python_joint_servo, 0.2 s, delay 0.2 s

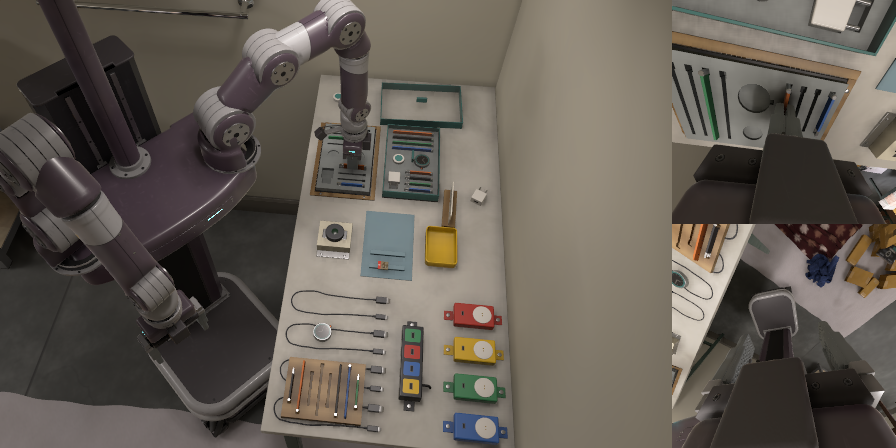R joints -10 -3 39 116 1 29 9, 320 -135 1053, 0 0 -100, 0 -100 0, 94. L joints 81 50 19 109 -2 2 -36, 110 520 859, 0 0 -100, 68 -74 0, 3. Torso joints 803. Base. Camera 853 -194 2146, -41 36 -84, 66 75 0
right.servo_j([-0.171, -0.059, 0.673, 2.030, 0.012, 0.501, 0.161])
right.gripper.move(0.094)
left.servo_j([1.406, 0.873, 0.328, 1.896, -0.034, 0.042, -0.627])
left.gripper.move(0.003)
torso.move(0.803)
base.move(0.000, 0.000, 0.000)

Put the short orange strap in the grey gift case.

left.servo_j([1.406, 0.891, 0.333, 1.884, -0.034, 0.030, -0.627])
left.gripper.move(0.000)
